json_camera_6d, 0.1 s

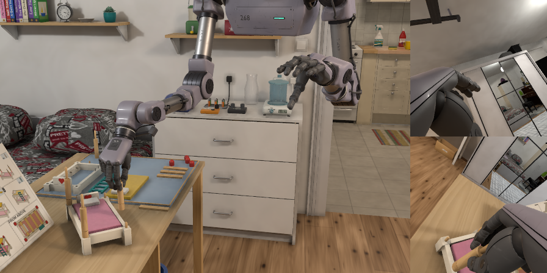R -252 143 1340, 0 96 28, -38 26 -89, 10, tips 15 34 124, 21 58 125, 5 58 126, -12 43 56, -28 40 51. L 204 -119 1110, -62 68 -39, 27 65 71, 96, tips 15 12 123, 26 -105 124, 5 -106 125, -16 -106 122, -40 -102 103. Base. Camera 679, 0 -96 -28
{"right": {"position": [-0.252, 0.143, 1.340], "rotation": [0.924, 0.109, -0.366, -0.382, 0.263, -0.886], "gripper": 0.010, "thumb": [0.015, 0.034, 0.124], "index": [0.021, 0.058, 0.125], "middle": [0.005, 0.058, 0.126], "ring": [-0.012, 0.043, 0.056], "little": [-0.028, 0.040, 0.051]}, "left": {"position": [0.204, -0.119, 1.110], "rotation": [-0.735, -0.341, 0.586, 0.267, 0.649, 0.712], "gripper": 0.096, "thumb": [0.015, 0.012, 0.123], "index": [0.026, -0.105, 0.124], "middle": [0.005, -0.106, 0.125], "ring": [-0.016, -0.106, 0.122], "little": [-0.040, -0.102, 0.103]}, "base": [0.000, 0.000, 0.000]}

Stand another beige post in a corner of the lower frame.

{"right": {"position": [-0.235, 0.156, 1.301], "rotation": [0.966, 0.070, -0.248, -0.258, 0.273, -0.927], "gripper": 0.000, "thumb": [0.016, 0.050, 0.119], "index": [0.020, 0.050, 0.122], "middle": [0.005, 0.051, 0.122], "ring": [-0.012, 0.042, 0.056], "little": [-0.027, 0.040, 0.051]}, "left": {"position": [0.204, -0.119, 1.111], "rotation": [-0.733, -0.343, 0.587, 0.267, 0.648, 0.713], "gripper": 0.096, "thumb": [0.015, 0.012, 0.123], "index": [0.026, -0.105, 0.124], "middle": [0.005, -0.106, 0.125], "ring": [-0.016, -0.106, 0.122], "little": [-0.040, -0.102, 0.103]}, "base": [0.000, 0.000, 0.000]}
